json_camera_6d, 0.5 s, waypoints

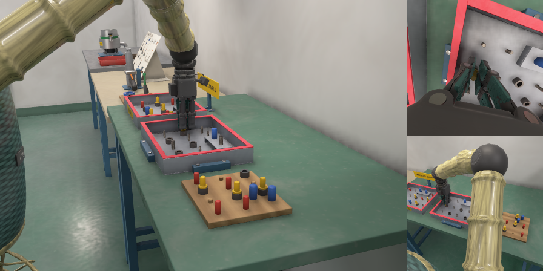R -55 -41 1359, 2 95 31, 29 30 -91, 11. Camera 428, -2 -95 -31
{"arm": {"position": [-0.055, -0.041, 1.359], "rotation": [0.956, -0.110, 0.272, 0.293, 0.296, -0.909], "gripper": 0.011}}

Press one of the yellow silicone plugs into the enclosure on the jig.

{"arm": {"position": [-0.055, -0.024, 1.365], "rotation": [0.956, -0.110, 0.272, 0.293, 0.295, -0.909], "gripper": 0.001}}
